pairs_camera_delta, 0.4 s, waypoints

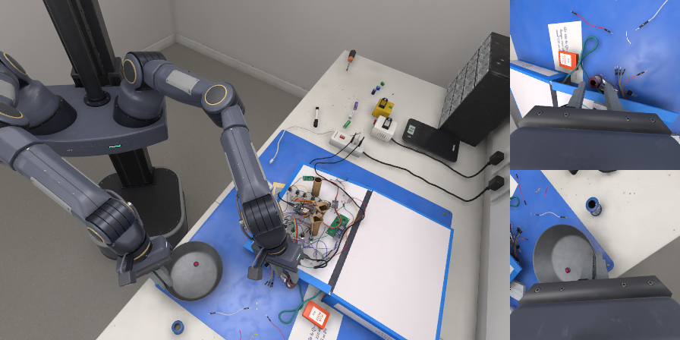R -218 275 671, 31 78 55, -90 42 -9, 4. L 80 262 689, 29 76 58, -81 -13 58, 36. Camera 749, 11 -62 -78

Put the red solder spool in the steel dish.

R: position x=-1 y=+2 z=+1 rotation rx=+0.0 ry=-0.1 rz=+0.2 grip=-4 | L: position x=+7 y=+13 z=+8
